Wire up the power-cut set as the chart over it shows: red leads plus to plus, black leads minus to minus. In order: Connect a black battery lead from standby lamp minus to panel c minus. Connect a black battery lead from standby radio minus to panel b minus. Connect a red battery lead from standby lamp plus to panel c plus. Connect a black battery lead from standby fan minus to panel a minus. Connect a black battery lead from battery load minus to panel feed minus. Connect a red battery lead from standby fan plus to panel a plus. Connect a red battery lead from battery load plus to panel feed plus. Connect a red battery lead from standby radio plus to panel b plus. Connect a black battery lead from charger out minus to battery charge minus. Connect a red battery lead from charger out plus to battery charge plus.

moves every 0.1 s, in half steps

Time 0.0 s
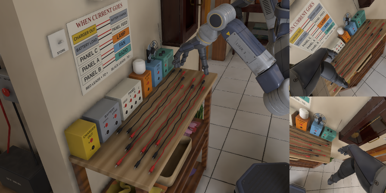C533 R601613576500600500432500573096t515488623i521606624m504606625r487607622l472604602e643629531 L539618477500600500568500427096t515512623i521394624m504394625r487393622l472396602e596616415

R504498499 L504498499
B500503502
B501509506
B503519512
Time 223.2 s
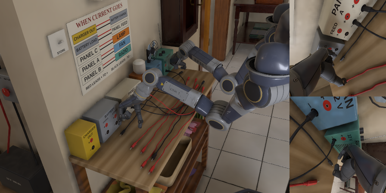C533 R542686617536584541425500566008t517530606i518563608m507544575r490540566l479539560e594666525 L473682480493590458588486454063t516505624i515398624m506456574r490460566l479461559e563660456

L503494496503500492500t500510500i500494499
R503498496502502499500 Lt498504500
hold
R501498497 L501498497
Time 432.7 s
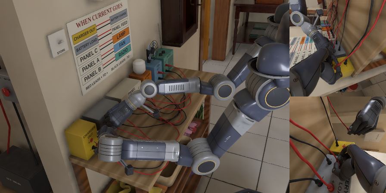C533 R451679475435568534454500411001t522535606i519557606m507545562r490542556l478542551e570649491 L447674438431563536454500411001t518465607i518443608m506454563r490456556l478458551e536664410

R489496517
R496496513
R497498511
R497498511
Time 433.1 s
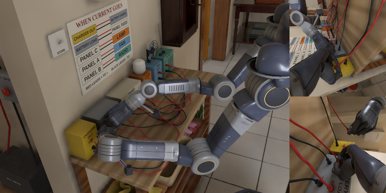C533 R451679475435568534454500411001t523535606i519557607m507545562r490543556l478542550e570650491 L446674438431563536454500411001t518465607i518443608m506454563r490456556l478458551e536664410

hold
hold
R498498510t498515492i502485492
R499498507t499505498i501495498
R500498504t500499500i500501500
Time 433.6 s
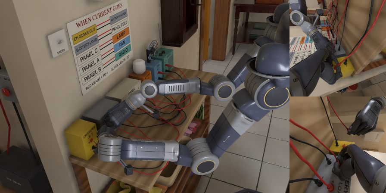C533 R451679475435568534454500411001t523535606i520557607m507545562r490543556l478542550e571650491 L446674438431563536454500411001t518465607i518443608m506454563r490456556l478458551e536664410

R504496500t500497500i499502500
R508490498t500496502i499503500
R516482496t500495501i499504499
R534474505499502498500t499498500i499504500m500500501r500499501l500500501
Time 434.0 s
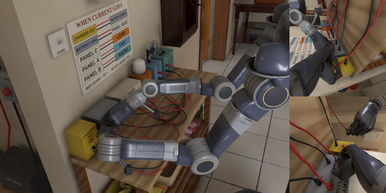C533 R452677474435568534453500412006t523531607i519560607m507545562r490543556l478542550e572651491 L446674439431563536454500411001t518465607i518443608m506454563r490456556l478458551e536664410

R552472518499504498500t497499499m500499506r500498504l500498504 L504498503
R567478542499508498500t496500500m500500507r500499503l501497504 L507502517497500495500
R577488561498510496500m500500506r500498506l501499503e552548509 L509506534494500489500
R580492571498512496500t498500500i500501500m500500506r500499504l500500502 L505510545492500484500
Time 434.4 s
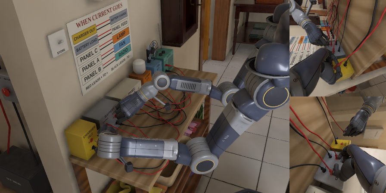C533 R466673482438569537449500414008t519530607i518563607m507544569r490541560l478539554e582661492 L447675442434567534454500411001t518465607i518443608m506454563r490456556l478458551e536664411

R581494573498512496500r500500504l500500502 L501516545491500482500
R581494573498512496500t499500500m500499504r500501503 L492518531493500486500
R580492571498512496500r500500502l500500502 L487516518495500491500
R580492571498512496500r500500502 L489512510496500493500
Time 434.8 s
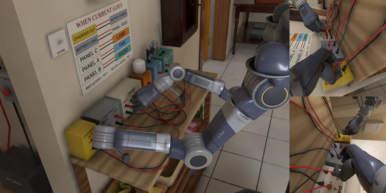C533 R483671498442571541442499418008t518530606i518564607m507543574r490541564l478540557e593669496 L446679449442575530454500411001t518465607i518443608m506454563r490456556l478458551e532661413

R580492571499512498500r500499501l501500502 L492506506
R581492573499512498500r500499501l501500502 L497502504497500499500
R581492573498512496500
R581492573498512496500 L503498501
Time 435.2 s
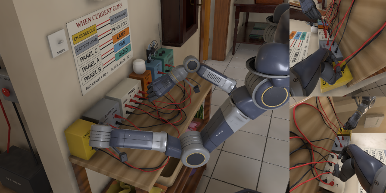C533 R498670511446572544436499423008t518530607i518564607m507543574r490540566l479540559e604674500 L444681449443577529454500411001t518465607i518443608m506454563r490456556l478458551e531660413

R580492571498512496500l500499501
R580494571498512496500
R580492571498512496500
R581492573498512496500
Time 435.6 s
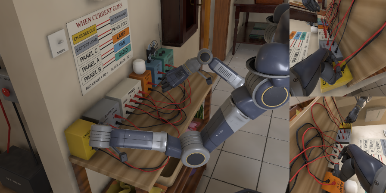C533 R518668528452574548429499429008t518530607i518564607m507543574r490540566l479539560e613677502 L444681449443577529454500411001t518465607i518443608m506454563r490456556l478458551e531660413

R579492574496512497500 Lt500491496i502510493
R580494571496512497500
R580494571498512496500
R580492571498512496500
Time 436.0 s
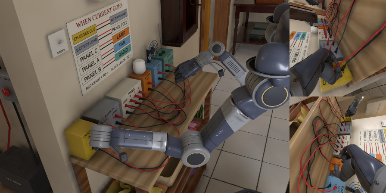C533 R535667544457575550423499436008t518530607i518564607m507543574r490540566l479539560e619678503 L444681449443577529454500411001t518465607i518443608m506454563r490456556l478458551e531660413

R576492568498512496500e493498499
R560494554499510498500e488498499
R541496535
R524498519
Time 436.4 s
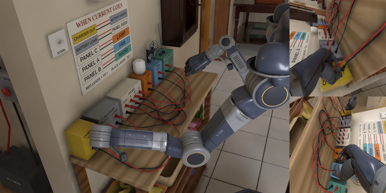C533 R548666556461576552419499441008t518530607i518564607m507543574r490540566l479539560e618677503 L444681450443577529454500411001t518465607i518443608m506454563r490456556l478458551e531660413

R508498507499502498500
hold
hold
hold
